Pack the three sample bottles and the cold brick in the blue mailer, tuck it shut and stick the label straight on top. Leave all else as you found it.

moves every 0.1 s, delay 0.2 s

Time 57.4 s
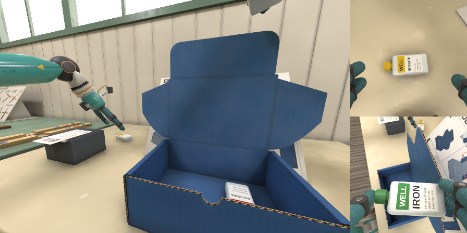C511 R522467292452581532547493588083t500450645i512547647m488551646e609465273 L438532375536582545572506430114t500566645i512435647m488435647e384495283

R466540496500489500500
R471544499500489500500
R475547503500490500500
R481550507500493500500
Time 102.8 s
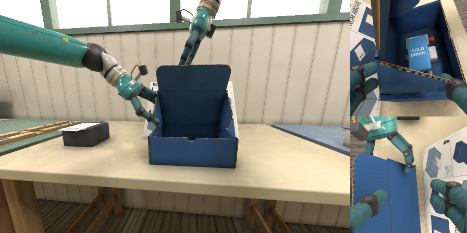C511 R505478353459590512510491599057t500462646i512537647m488536647e572451290 L487516347573567512484534407079t500548646i512453647m488452647e389469290

Lt500493500i500507500m500509500
hold
Lt500492499i500508499m500510499
R500503497
R500507492
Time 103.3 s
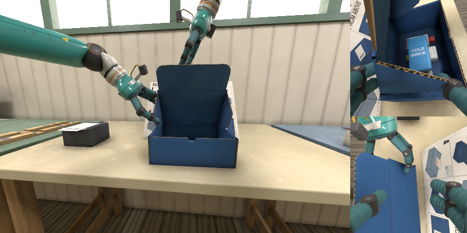C511 R505478353459590512510491599057t500462646i512537647m488536647e572451290 L487516347573567512484534407073t500545646i512456647m488453647e389469290

R500509489
R500509489
R499508489500499500500
R499507489501499500500 Lt500494500i500506500m500509500
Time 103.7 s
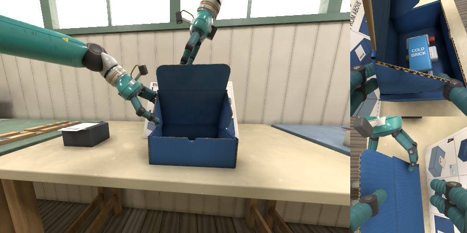C511 R504482349459590512510491599057t500462646i512537647m488537647e577453289 L488516347573567512484534407073t500544645i512456646m488454647e389469290

R499508488502500500500
R499510487502500500500
R499512488502500500500t500498500 Lt500492500
R499514490502500499500
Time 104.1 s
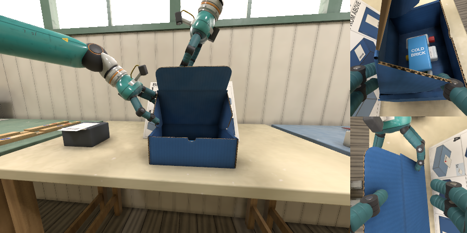C511 R504485344459590514509489599055t500465645i512537647m488537647e582455288 L488516347573567512484535407074t500546646i512456646m488454647e389469290

R499517492502500499500t500495501
R499518493502500499500t500494501 Lt500490499
R500518495502500499500t500493501
R500519497502499500500
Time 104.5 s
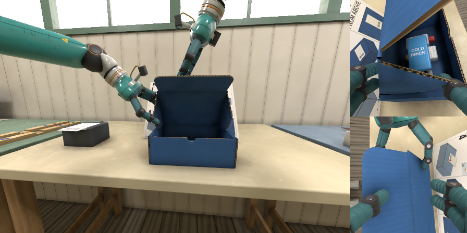C511 R504490340459590517509486599055t500465645i512537647m488537647e586457287 L487516347573567513484535408074t500547646i512457647m488454647e388469290

R500518499502499500500t500493501
R500518500502500499500
R500517502502500499500t500494501
R501517504503500499500t500498501i500499500m500499500
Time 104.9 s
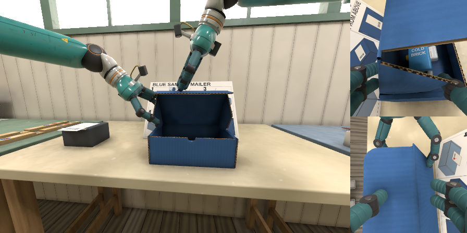C511 R503497339459589519509483598058t500461646i512537647m488537647e588461287 L488516347574567513484535408074t500546645i512457647m488454647e388469290

R501516506t500503500i500497500m500498500
R501515507503500500500t500508499i500495499m500495499
R501513508503500500500t500510498i500494499m500494499
R501511509503500499500t500510499i500494499m500494499
